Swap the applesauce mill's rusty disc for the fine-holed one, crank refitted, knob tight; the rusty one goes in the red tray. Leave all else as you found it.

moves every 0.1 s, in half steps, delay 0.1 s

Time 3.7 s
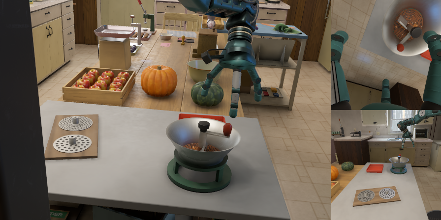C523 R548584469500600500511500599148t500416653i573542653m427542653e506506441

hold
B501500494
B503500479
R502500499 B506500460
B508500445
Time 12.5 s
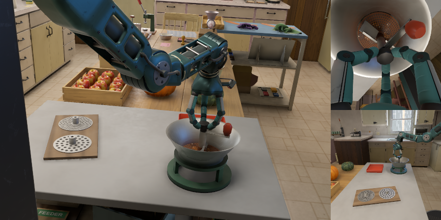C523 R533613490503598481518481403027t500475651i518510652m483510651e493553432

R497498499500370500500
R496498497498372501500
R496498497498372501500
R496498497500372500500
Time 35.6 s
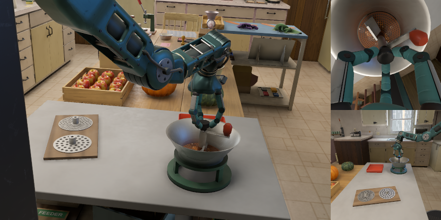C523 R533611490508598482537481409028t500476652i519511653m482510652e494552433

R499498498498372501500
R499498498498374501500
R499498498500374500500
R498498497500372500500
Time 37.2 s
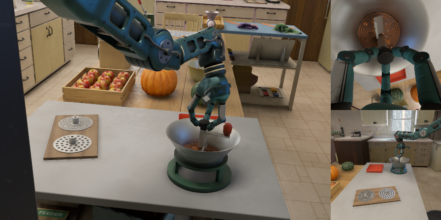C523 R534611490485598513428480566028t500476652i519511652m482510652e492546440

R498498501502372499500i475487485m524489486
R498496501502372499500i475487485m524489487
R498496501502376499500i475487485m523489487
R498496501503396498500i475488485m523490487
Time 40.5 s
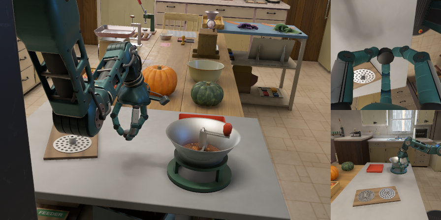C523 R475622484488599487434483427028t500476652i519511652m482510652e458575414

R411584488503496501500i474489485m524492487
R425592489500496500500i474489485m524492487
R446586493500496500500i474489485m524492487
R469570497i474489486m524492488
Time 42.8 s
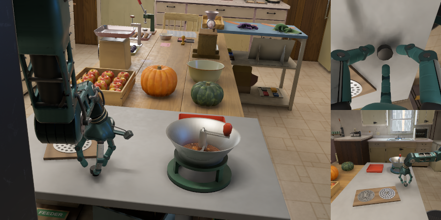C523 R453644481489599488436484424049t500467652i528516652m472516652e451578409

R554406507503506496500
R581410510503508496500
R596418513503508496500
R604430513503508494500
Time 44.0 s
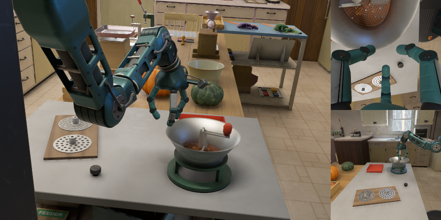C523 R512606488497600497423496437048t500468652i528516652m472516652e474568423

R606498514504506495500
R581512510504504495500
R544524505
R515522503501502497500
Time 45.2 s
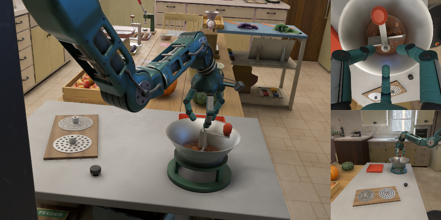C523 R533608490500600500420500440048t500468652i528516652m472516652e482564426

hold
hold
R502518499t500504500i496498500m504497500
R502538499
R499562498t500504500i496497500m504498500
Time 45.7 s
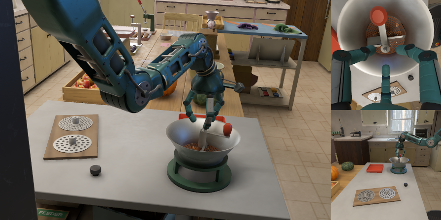C523 R533612489500600500420500440042t500471652i526515652m475515652e482564425

R500570500t500504501i496497500m504497500
R500562500t500504501i496498500m504498500
R502540499t500504500i496497500m504497500
R500520500t500506500i496497500m504497500
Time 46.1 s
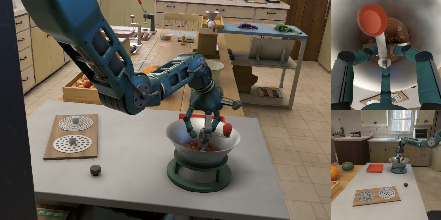C523 R533624490500600500420500440032t500476653i521512653m479512653e482565425

Rt500506500i496497500m504497500
Rt500505500i496497500m504497500
Rt500501500i495497500m505497500
Ri495497500m505497500
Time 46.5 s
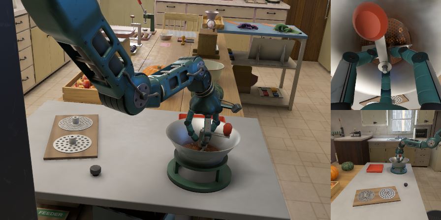C523 R533625490500600500420500440022t500480653i516510653m483510653e482565425

Ri495497500m501500500
Rt500506498i494497497m506496497
Rt500516492i483490489m518490489
Rt500521489i477487484m525486484
hold
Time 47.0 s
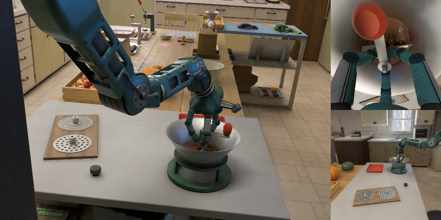C523 R533625490500600500420500440017t500481653i513507652m486508652e482565425

Rm523487485
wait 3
R502498499
R502496499
hold
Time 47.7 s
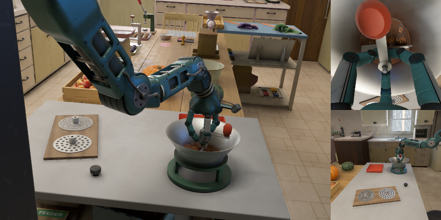C523 R533625490500600500420500440016t500482652i513507652m486508652e482565425

hold
hold
R502486499
R502472499t500520490i477486484m524486484
R502446499t500522488i474485481m527484481
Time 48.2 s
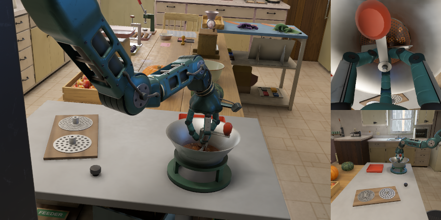C523 R533622490500600500420500440015t500482652i513507652m486508652e482565424

R502426499t500525486i471483477m529482478
R502410499t500526485i470482476m530482476
R499408498
R488422502503504501500
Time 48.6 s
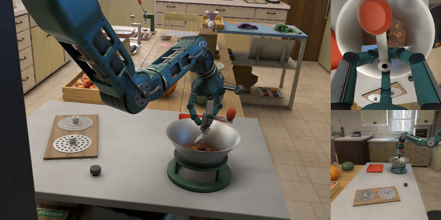C523 R534608489500600500420500440015t500482652i513507652m487508652e482564425

R471442509504510500500
R436466517510524497500
R404482526518540495500
R384502530526554497500
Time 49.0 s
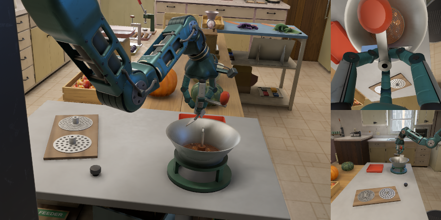C523 R525598492502600506413504450015t500482652i513507652m487507651e480564427

R378518531531562499500m529482478
R381538530536568503500
R390552529540570505500
R403572527543572511500
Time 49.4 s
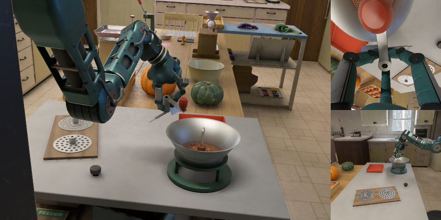C523 R499604500511595529401511501015t500482652i513507652m487507651e461572422

R413586525543570515500
R430602518542564518500
R444610515541558521500
R463614507536550519500
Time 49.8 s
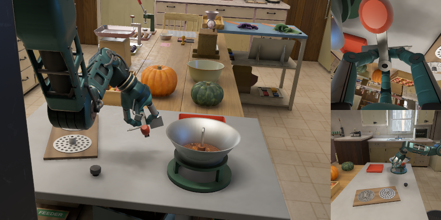C523 R485622505518586547409497541015t500482652i513507652m487507651e455574419

R478604505530538517500
R490580503518524513500i470482475m529482478
R497552499509512509500
R500522500
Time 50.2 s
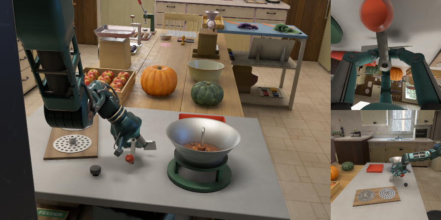C523 R481641506523578558422479559015t500482652i513507652m487507651e453573419

R499506498501502502500
hold
hold
Ri470482475m528482478
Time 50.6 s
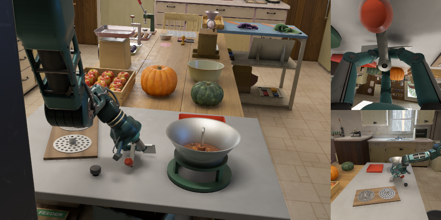C523 R481643506523578558423477560015t500482652i512507652m487507651e453573420

R501502502499498498500
R501508502498494497500
R501512502495494496500i470481475m528482478
R501510502495494496500i470481475m528482478
R499508503498494497500i470481475m528482478
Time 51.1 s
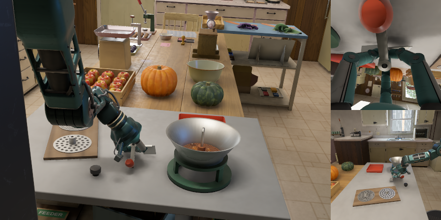C523 R481645506522578558421479558015t500482652i512507652m487507651e453573421

R499510498i470481475m528482478
R499508498i470481475m528482479
R500508500i470481475m528482479
R500504500i470481475m528482479
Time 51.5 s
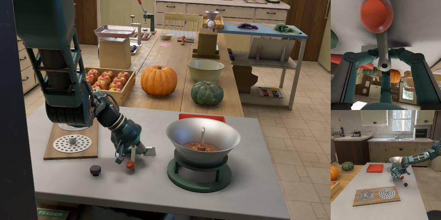C523 R481647507522579558419481556015t500482652i512507652m487507651e453572422

Ri471481475m528482479
R500498500i471481475m528482479
R500498500i471481475m528482479
Ri471481475m528482479
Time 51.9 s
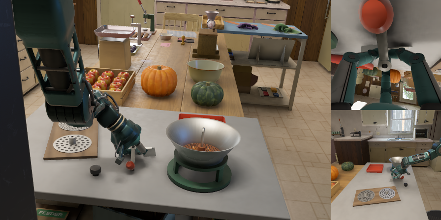C523 R481647507522579558419481556015t500482652i512507652m487507651e453572423

Ri471481475m528482479
Ri471481475m528482479
Ri471481475m528482479
R500500500t500517492i481487487m518488489
Rt500503499i496498499m503498499
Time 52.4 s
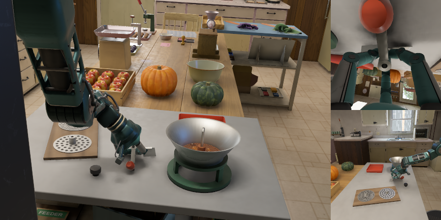C523 R481647507522578558419481556015t500482652i513507652m487508652e453572423

R500498500t500499500i501500500m499500500
Rt500499500i501501500
R500496496t500499499i501501499m499500499
R496486489t500498499i501501499m499501499
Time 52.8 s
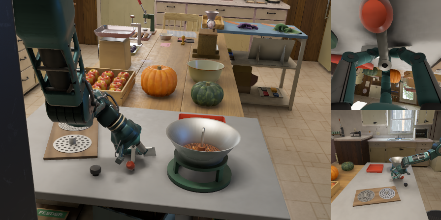C523 R481646507522579558419481556020t500479653i515509653m485509652e453572422

R492470477t500493499i507504499m493504500
R487452464t500488500i514508500m488507501
R486434450496496497500t500486500i515509500m486508501
R490416441490486490500t500491500
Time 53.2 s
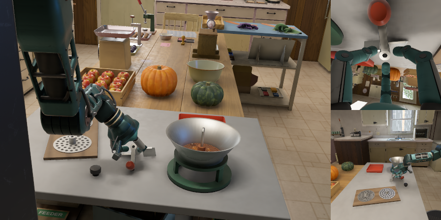C523 R479639501522579558419481556040t500470652i524514652m477513652e452575415

R505406440481472483500t500496500i505503500m494503500
R533402445473458476500
R565406457466446471500
R592420472462438469500
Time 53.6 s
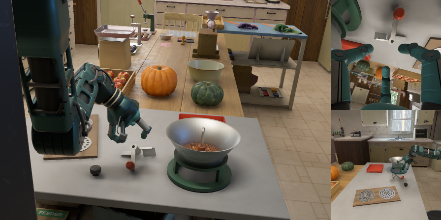C523 R483618489519585549406503533056t500464652i532518652m469518652e453580401

R609436485460432470500
R618452498460430474500
R625462506461428476500
R628474511465430478500
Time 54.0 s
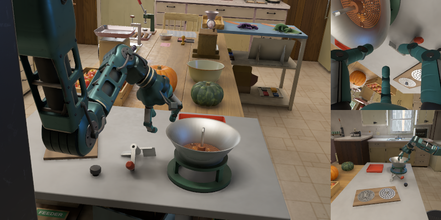C523 R503608486516593534403521488056t500464652i532518652m469518652e458579403

R627484514470436483500
R617498517475448489500
R594510516482460492500
R556520510488476495500
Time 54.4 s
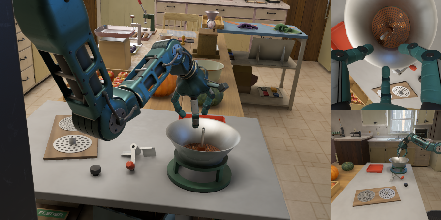C523 R528606489514597521419523446056t500464652i532518652m469518652e471574413

R524522505495488498500
R505514502
hold
hold
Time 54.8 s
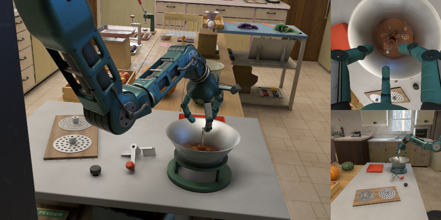C523 R533609490513598518424521439056t500464652i532518652m469518652e476572415

hold
hold
R500502500
hold
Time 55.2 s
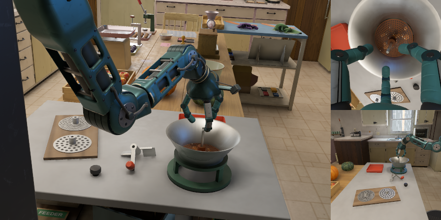C523 R533609490513597518424522439056t500464652i532518652m469518652e476572415

hold
hold
R498516501t500504500i497498500m504498500
R498534501
R499560498t500504500i496498500m504498500
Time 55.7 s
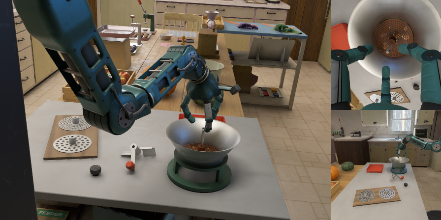C523 R533610490513597518424522439054t500464652i531518652m470518652e475572415

R500578500t500504500i496498500m504498500
R499586498t500504500m504498500
R500576500t500504500i497498500m504498500
R500558500t500504500i497498500m504498500
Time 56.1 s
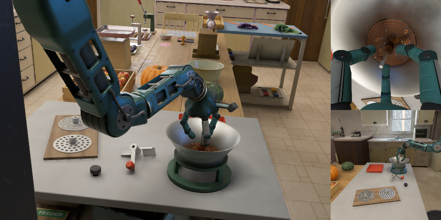C523 R533627489513598518424521439042t500471652i526515652m475514652e475573414

R500536500t500504500i497498500m504498500
R500518500t500504500i497498500m504498500
Rt500504500i497498500m504498500
Rt500504501i497498501m504498500
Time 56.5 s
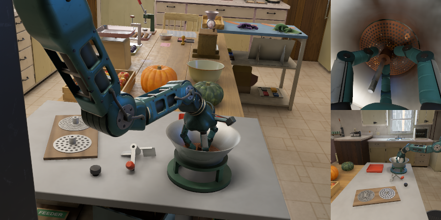C523 R533633489513597518424522439033t500475652i523513652m479512652e475572414

Rt500504501i497498501m504498500
Rt500505500i497498500m504498500
Rt500501499i496498500m504497500
Ri496498500m500500499
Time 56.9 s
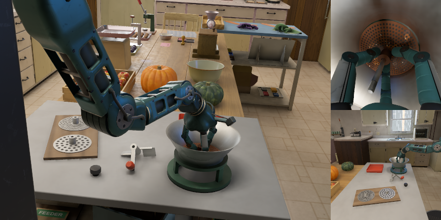C523 R533633490513597518424522439025t500479653i519511652m483510653e475572414

R499500498i496498500m500500499
Ri496498500
Ri496498500
Rt500504498i496498498m505497498
Rt500511496i489494494m512493494
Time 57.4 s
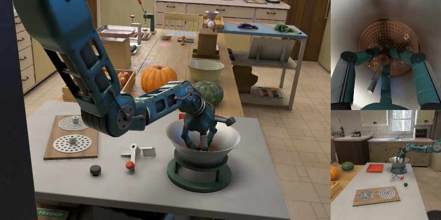C523 R533634489513597518424522439022t500478653i514508653m483510652e475573414

R501498502t500512495i487492492m514492493
Rm513492493
Rt500511495i487492492m513492493
Rt500512495
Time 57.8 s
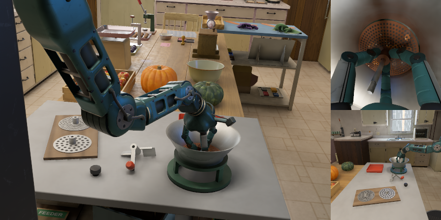C523 R533634489513598518424521439019t500480652i514508652m485509652e475573414

Ri486492492
Rt500513494i485491491m515491492
Rt500514493i483490489m517490490
R500496500t500516492i482489488m518489489
R500486500
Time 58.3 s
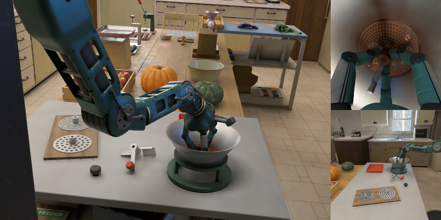C523 R533634489513598518424521439018t500480652i513508652m485509651e475573414

R500474500
R498450501t500515493
R500428500
R500412500
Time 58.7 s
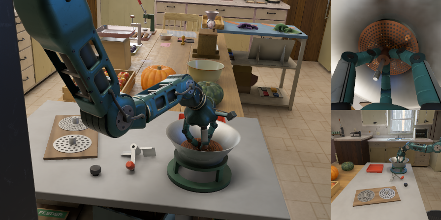C523 R533625489513597518424522439018t500480652i513508652m485509651e474573414

R500406500
R497406504
R494410510499498498500
R480418534500494500500
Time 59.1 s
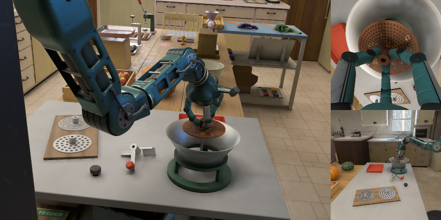C523 R533609490513597518424522439018t500480652i513508651m485509651e475572415

R465424561498490501500
R451430585498486501500
R445436595498484501500
R443440598500480500500
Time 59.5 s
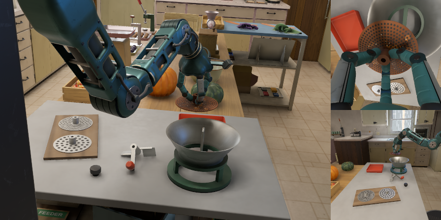C523 R526594503512598518429521433018t500480652i513508651m485509651e477567425

R442442601500480500500
R442446601501478502500
R442448601503478501500
R442452601503480501500
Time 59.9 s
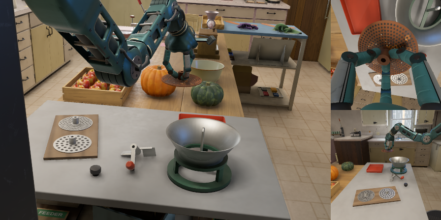C523 R513582527508598520441521422018t500480652i513508651m485509651e476552443

R440454602502482499500
R443456598502484499500
R447460589503486501500
R461470565i483489489m517489489
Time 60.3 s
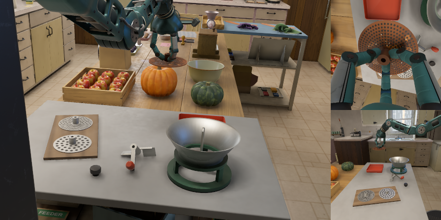C523 R503575545506598520450521416018t500480652i513508651m485509651e473538454

R477480540503496501500i483489489m517489489
R492490518i483489489m517489489
Ri483489489m517489489
R502498499500500500500i483489489m517489489
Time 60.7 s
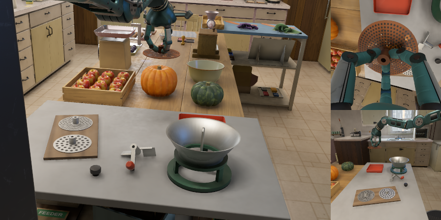C523 R498572553505598521452521415018t500480652i513508651m485508651e471524461

Ri483489489m517489490
R500496500i483489489m517488490
Ri483489489m517488489
Ri483489489m517488489 B501500499
Ri483489489m517488489 B508500489
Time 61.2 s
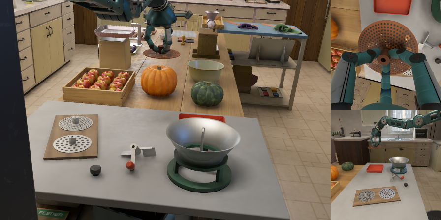C523 R498572553505598521452521415018t500480652i513508651m485508651e472523462

Ri483489489m517488489 B521499472
R505500502i483489489m517488489 B534499453
R511506508i483489489m517488489 B540498445
R512508509i483489489m517488489 B538498448
